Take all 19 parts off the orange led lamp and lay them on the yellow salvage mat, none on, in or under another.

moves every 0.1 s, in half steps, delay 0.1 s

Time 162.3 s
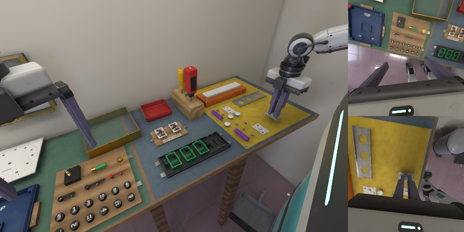C538 R598610378500600500545500411012e656517336 L444561292500600500566500575128e436499218

R500528500
R502534499e494508510
R503530501500500500516
R501518502
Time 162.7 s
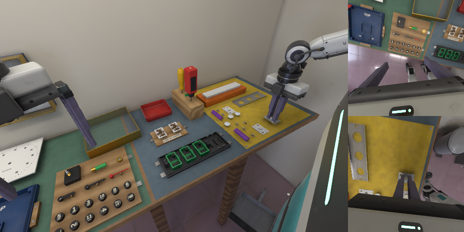C538 R599616378500600500545500411012e655518338 L444561292500600500566500575128e436499218

hold
hold
hold
hold
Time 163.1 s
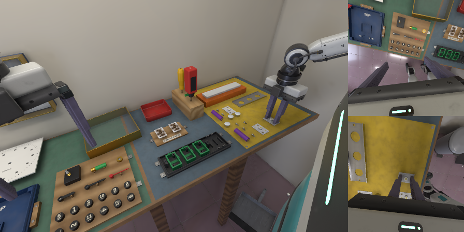C538 R599617378500600500545500411028e655518339 L444561292500600500566500575128e436499218

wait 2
R500484500
R497466499
R480452492
R459450483500500500540
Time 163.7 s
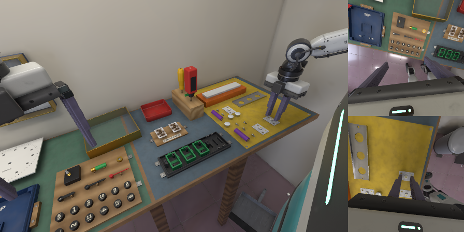C538 R597610377500600500545500411028e656517337 L445561292500600500566500575128e436499218

R435466471500500500540
R415484464499500498540
R407496461499500498540
R406500459500500500540
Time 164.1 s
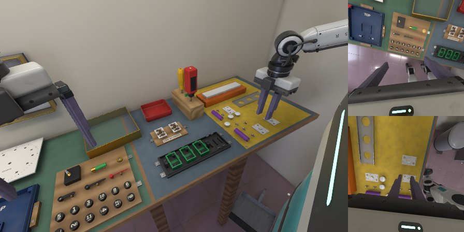C538 R577605369501600500545500411062e648519347 L444561292500600500566500575128e436499218

R408500458500500500523
R408500458
R406502459
R407502461e412512556
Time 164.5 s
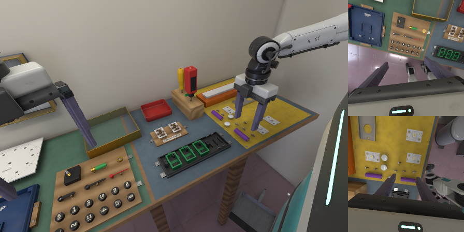C538 R559605361501600500545500411074e632522361 L444561292500600500566500575128e436499218

R407500461e408510549
R406498459e400508542
R408500458e398508534
R409500460
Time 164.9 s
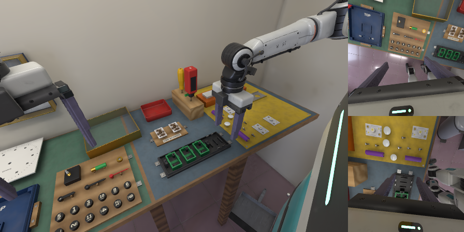C538 R538605352501600500545500411074e609524370 L444561292500600500566500575128e436499218

R412500463
R419500466499500503500
R441500475
R465500485
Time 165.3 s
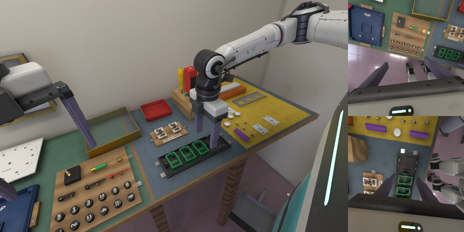C538 R521605344501600500545500411074e590527373 L444561292500600500566500575128e436499218

R485500492
hold
R500500500
hold
R500504500
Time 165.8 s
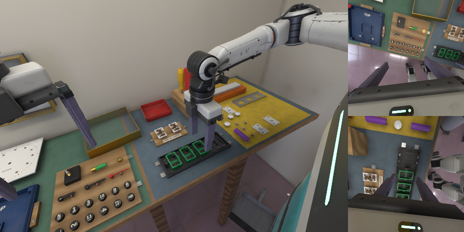C538 R519605344500600500545500411074e588527373 L444561292500600500566500575128e436499218

R500518500
R500532500
R500538500
R501536502
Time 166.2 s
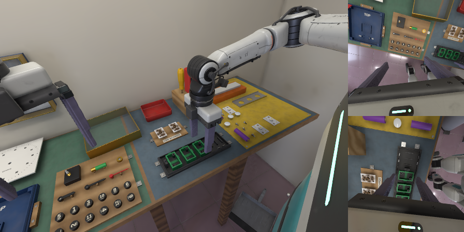C538 R519611344500600500545500411074e587530372 L444561292500600500566500575128e436499218

R501522502
hold
hold
R498500501500500500469
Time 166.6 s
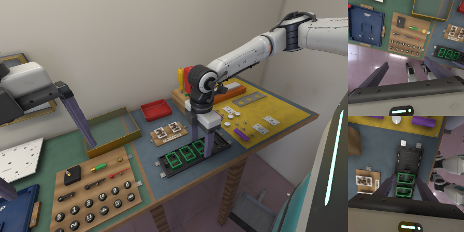C538 R520614344500600500545500411074e587531372 L444561292500600500566500575128e436499218

hold
hold
hold
hold
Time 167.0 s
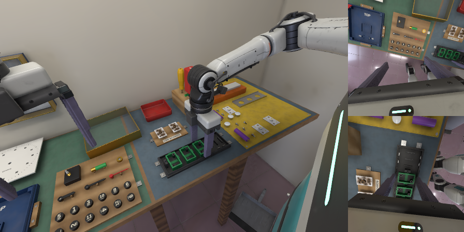C538 R519614344500600500545500411060e587531372 L444561292500600500566500575128e436499218

R500500500
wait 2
R500486500
R500472500
R500460500
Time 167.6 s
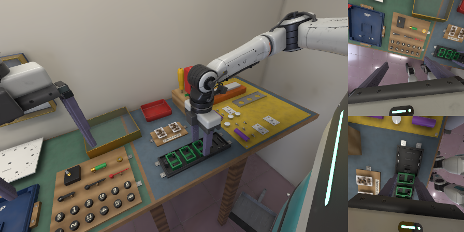C538 R519611344500600500545500411060e588530372 L444561292500600500566500575128e436499218

R504454503e505476502
R520458517e529474503
R540468533e553476501
R562484549
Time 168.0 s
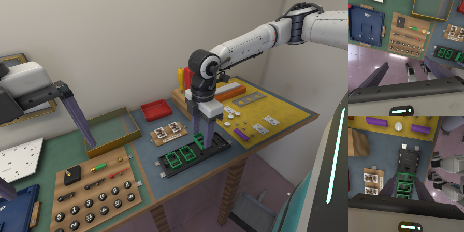C538 R522603346500600500545500411060e594524373 L444561292500600500566500575128e436499218

R576498557
R580506562
R581508563
R581510563
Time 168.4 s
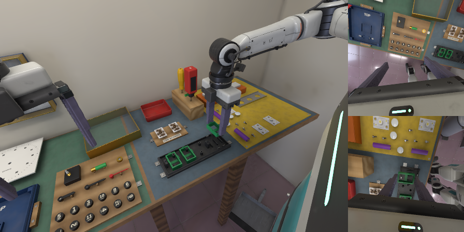C538 R539603359500600499545500411060e615523369 L445561292500600500566500575128e436499218

R581510563
R581508563
R579508564
R581508563
